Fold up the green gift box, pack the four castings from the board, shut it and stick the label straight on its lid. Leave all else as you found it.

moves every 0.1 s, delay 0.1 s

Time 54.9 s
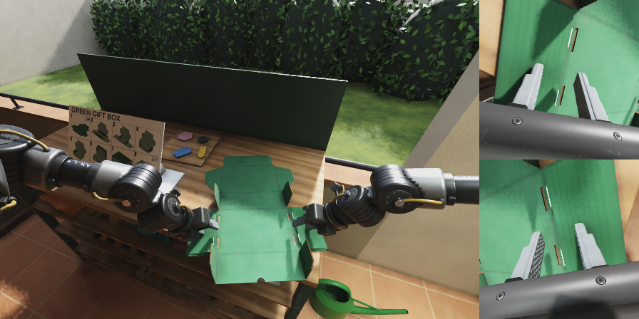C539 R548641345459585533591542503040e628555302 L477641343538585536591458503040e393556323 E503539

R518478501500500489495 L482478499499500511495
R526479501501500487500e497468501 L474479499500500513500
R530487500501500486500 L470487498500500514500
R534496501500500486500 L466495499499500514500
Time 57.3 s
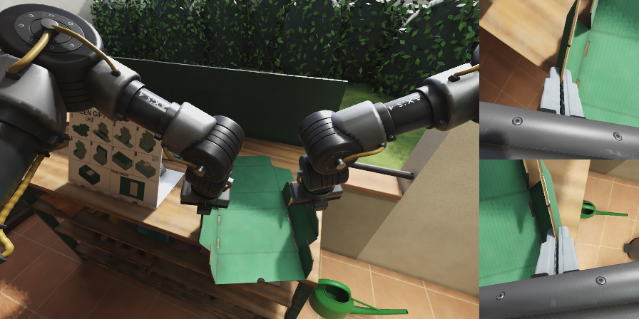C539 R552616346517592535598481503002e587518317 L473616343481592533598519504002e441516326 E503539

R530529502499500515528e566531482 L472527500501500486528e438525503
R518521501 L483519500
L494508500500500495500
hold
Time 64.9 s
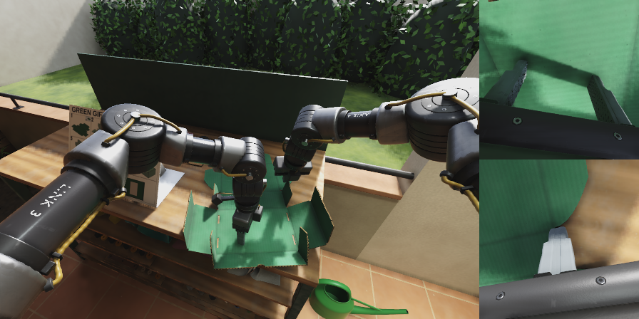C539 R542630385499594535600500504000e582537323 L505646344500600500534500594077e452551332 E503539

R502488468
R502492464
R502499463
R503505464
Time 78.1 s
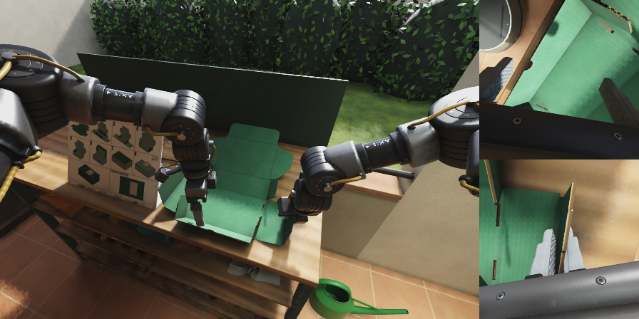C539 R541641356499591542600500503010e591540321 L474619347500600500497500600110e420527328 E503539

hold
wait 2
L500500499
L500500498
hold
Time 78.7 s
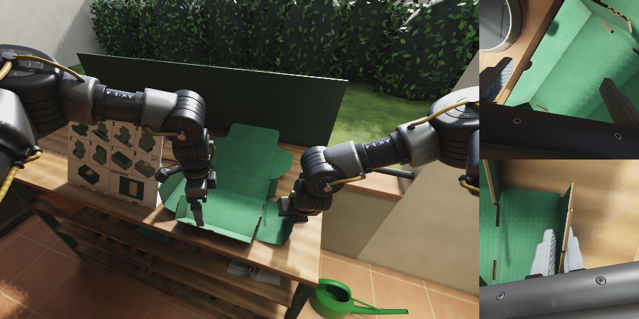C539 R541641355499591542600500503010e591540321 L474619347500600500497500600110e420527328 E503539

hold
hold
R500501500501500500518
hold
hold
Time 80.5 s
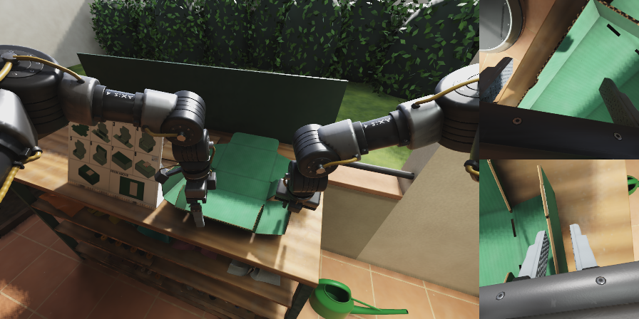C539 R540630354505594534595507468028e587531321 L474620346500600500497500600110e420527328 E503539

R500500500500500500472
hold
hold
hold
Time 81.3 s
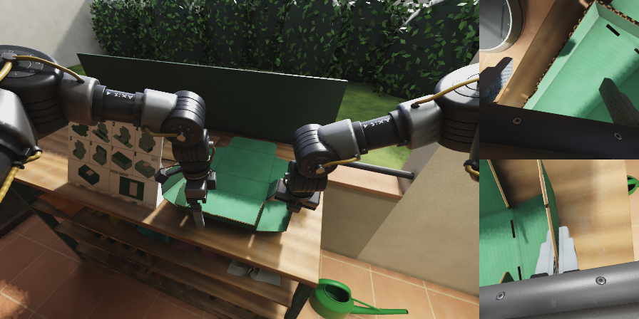C539 R540630354505594534595507468002e586531321 L474620346500600500497500600110e420527328 E503539

R518500501500493500500 L524501499500507500500e523498502
R527500502500491500500 L535501500500510500500e533499503
R532500502500490501500 L542505500500513500500e540502503
R533500502500488500500 L544510501500515500500
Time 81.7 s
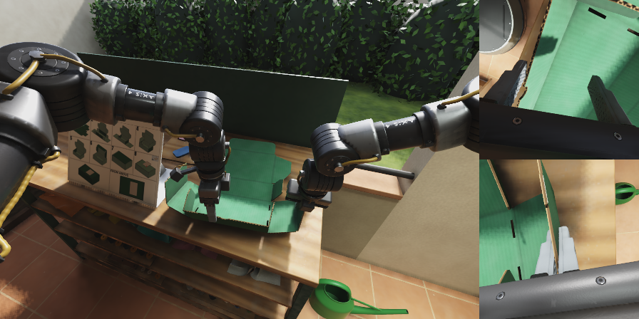C539 R547629355502594535597507477002e596531318 L483620346500600500506500600078e429527329 E503539

R531500502500487500500 L540517502500515500500
R528500501499487500500 L536523503500513500500
R524500501500489500500 L529526503501511499500
R517500500499489500500 L522525503501509499500
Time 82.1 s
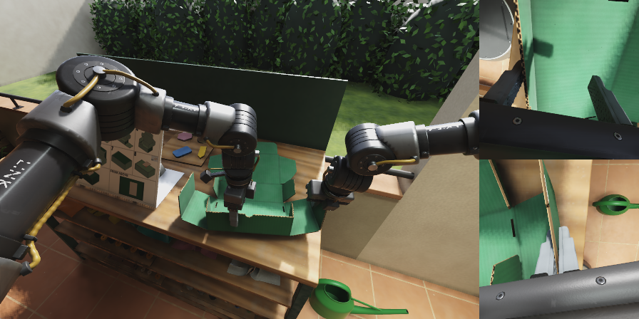C539 R561630356496593536600507493003e610532312 L501627347499600499529501596078e446531330 E503539

R510500499498491501500 L513520503501506500500
hold
L501504503
hold
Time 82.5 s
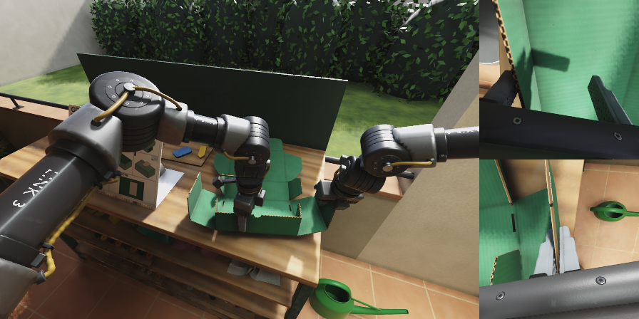C539 R566630357494593537600507499004e617533308 L506634347499600499535502594078e454537330 E503539

R497500497
hold
hold
L500480502
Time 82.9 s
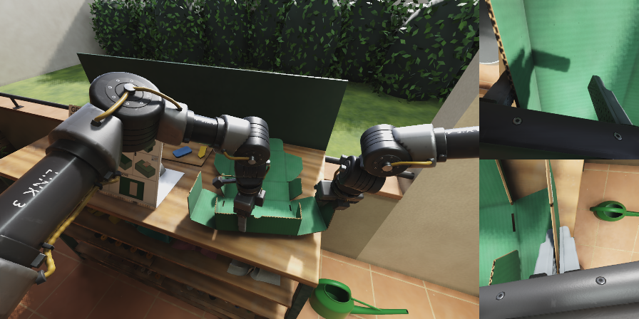C539 R566629357495593537600506499004e617533308 L506634347499600499535501594078e454537330 E503539

L500459502e494468494
L499446502
R498499497 L498451500
R499501496503496500500 L499470501501501500500
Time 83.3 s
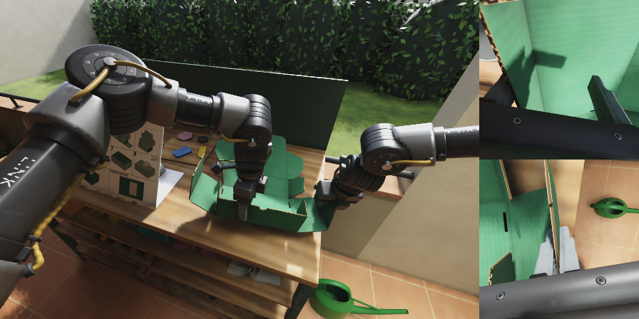C539 R565630356494594534600507499003e617533308 L506618347500600500535500594078e453528328 E503539

R499504494507494499500 L500492503
R498507491509493499500 L500504504500501500500
R498507489511492500500 L500506504500501500500
R498506489510492501500e517517491 L500506503500501500500
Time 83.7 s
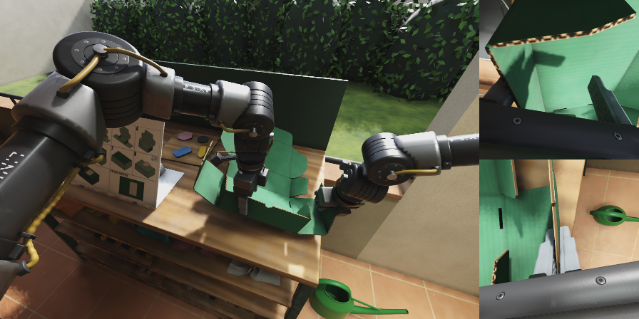C539 R565632354494591542600505503005e618535307 L507615348500600500537500593078e452524326 E503539

R497503491508493501500e517519491 L500505503500501500500
R497501494505494500500 L500503503
R497500497
hold
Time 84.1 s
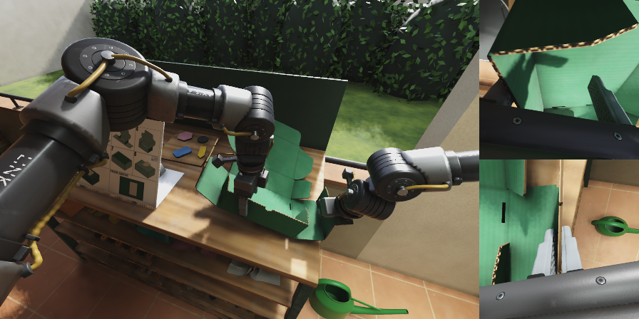C539 R565633352493587549600505506007e622540305 L507617349499600499538501593078e453526327 E503539

hold
hold
L500515499
L500532497501500499507
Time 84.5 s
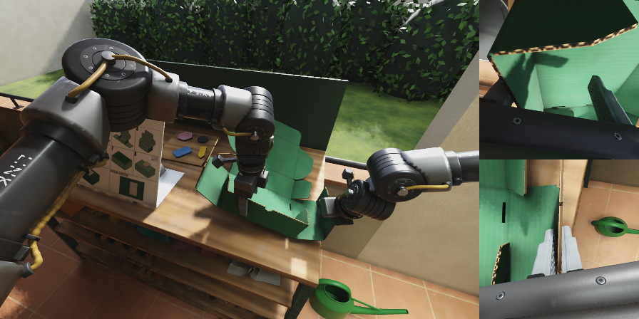C539 R565633352493587549600505507007e623540305 L507617349500600499538501593078e453526327 E503539

L499542492
L499539488501500500528
L500529479
L500518470e498509502
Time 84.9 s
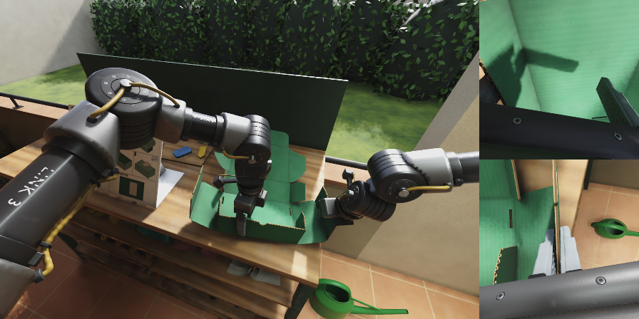C539 R565633352493586550600504507005e623541305 L507633344500600500538500592109e454536329 E503539

L499504465e495500501
L498496466500500500500e495494500
L498494479
hold
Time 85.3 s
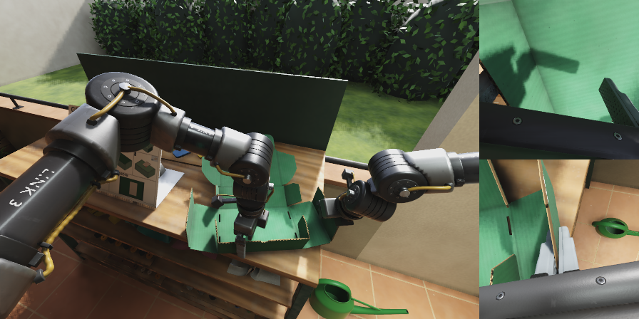C539 R565633351491586550599505509002e623541305 L507635331500600500538500593109e453537330 E503539

L499498499
L499499500
hold
hold
hold
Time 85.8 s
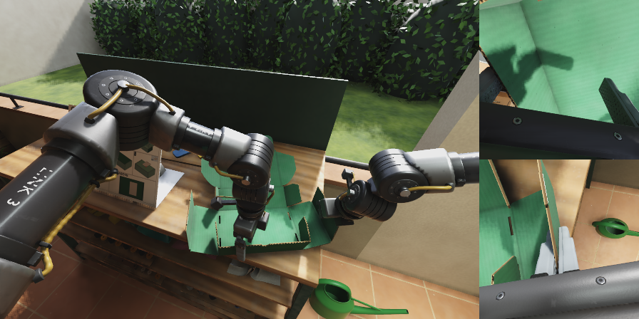C539 R565633351491586550599505509002e624541305 L507635330500600500538500593110e453537330 E503539

L499499500
hold
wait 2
R500500500501501500500 L501498486
R500500501501503500500 L502494476
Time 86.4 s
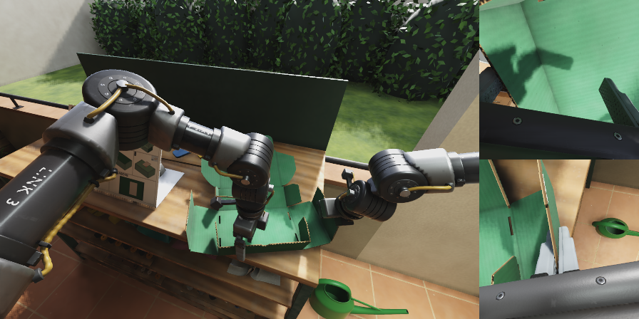C539 R565633351491586550599505509002e623541305 L506635330500600500538500593109e452536330 E503539

R500499502500504500500 L502478481
R500499502500504500500 L501464496500500500468
L499466516
L498478532499499500500e495482496
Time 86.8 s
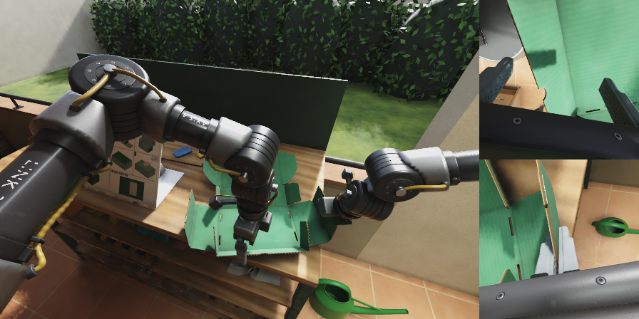C539 R565633352494586551600505504002e622540306 L507624325500600501538499593102e452531329 E503539

L498490543499498500500e498492498
R500501501 L498500546500498500500
L498516539500498500500
L499530528
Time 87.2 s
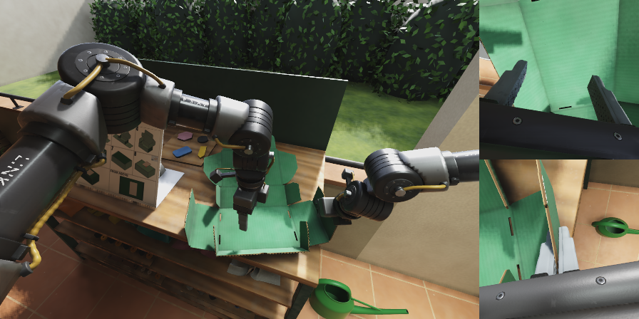C539 R565633352494586551600505504002e622540306 L506621342500600500536500593077e451527328 E503539

L499541515
L500543505
L500530500
hold
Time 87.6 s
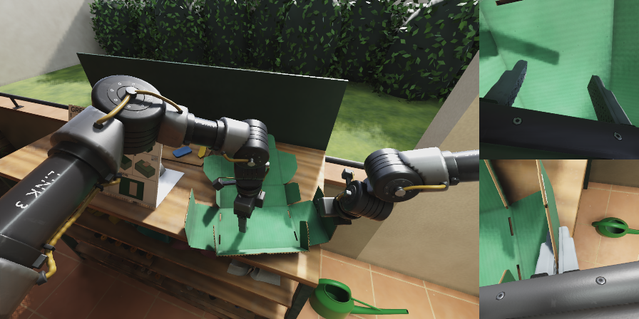C539 R565633352494586551600505504002e622541306 L506637347500600499535501594077e454539330 E503539

L500501499
hold
hold
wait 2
R500499499
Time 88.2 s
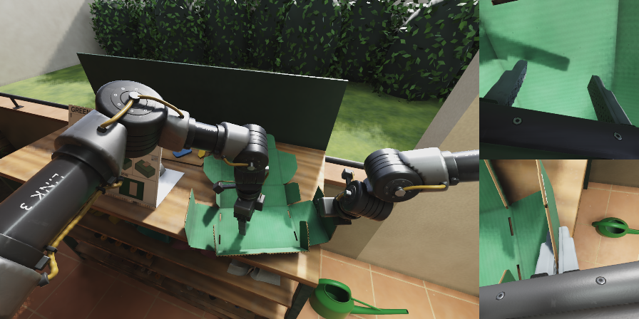C539 R565633352494586551600505504002e622541306 L506638347500600500535500594077e454541330 E503539

R500499498
hold
hold
hold
L499509497500499500500
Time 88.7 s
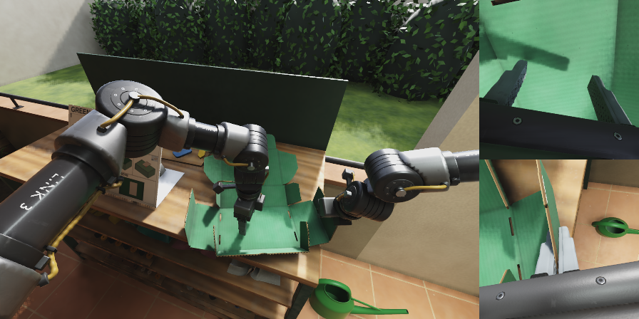C539 R565633352494586551600505504002e622540306 L506638347500600500535500594077e454541330 E503539

L499517494500498500500
R500500500 L499517495
L500512498
L500508499
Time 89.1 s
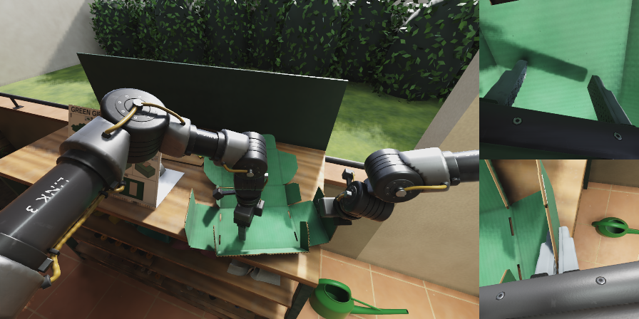C539 R565633352494586551600505504002e622540306 L506644346500600500533500594077e454544331 E503539

R500499500 L500508499
R497494499498500498500 L499509499
R493488499497500496500 L499511499
R485481499496500492500
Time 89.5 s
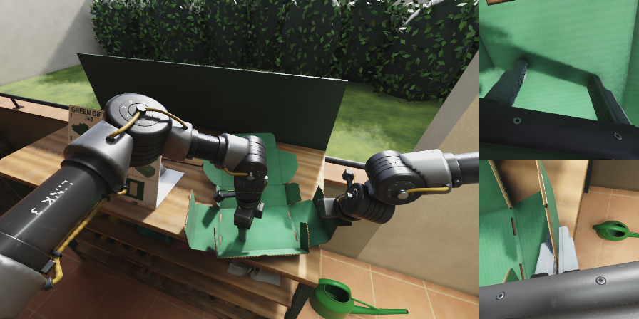C539 R564632352494584553600504505002e621540306 L506646346500600499533501594077e454546331 E503539

R479477500496501489500
R472477500496500487500
R473482500497500489500e439470517
R492494501497501496500e477487505 Le502502500
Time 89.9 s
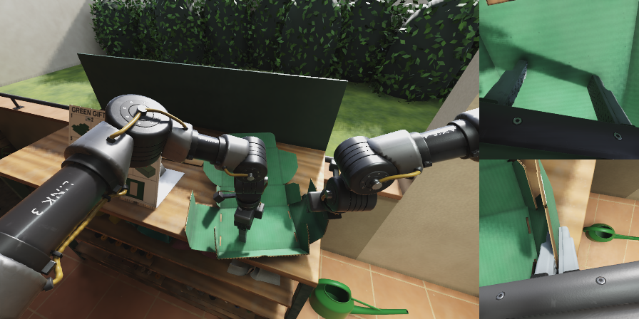C539 R556623351506584554599490504002e602529315 L506646346500600500533500594077e455547331 E503539

R514508502497501503500
R526516502497501506500
R524519502497501505528
R513512502
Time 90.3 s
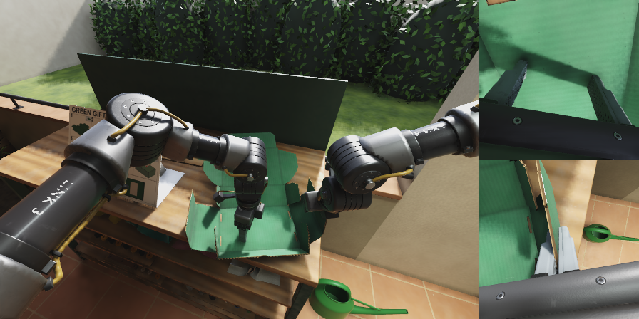C539 R558625352505584553599491505002e604530315 L506646346500600500533500594077e455546331 E503539

R504504501
hold
hold
hold
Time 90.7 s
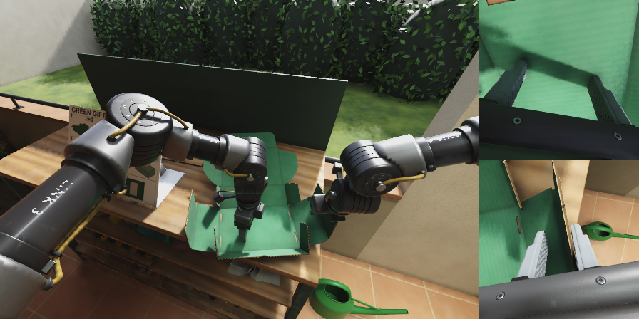C539 R561627352504585552600492504030e609533313 L506646346500600500533500594077e455546331 E503539

R500497502
R500480502499500500500
R499463503499500500470
R498457510497500501500
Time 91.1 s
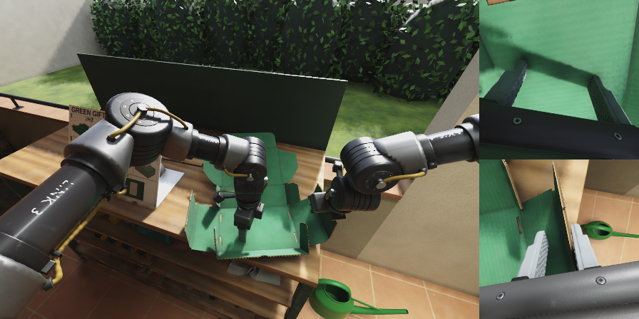C539 R561624352504586551600492504030e609530312 L506646346500600500533500594077e455546331 E503539

R497465520493501501500e498474491
R495480534489501501500e490486500
R492494543486500502500e480498510
R490506545484500502500
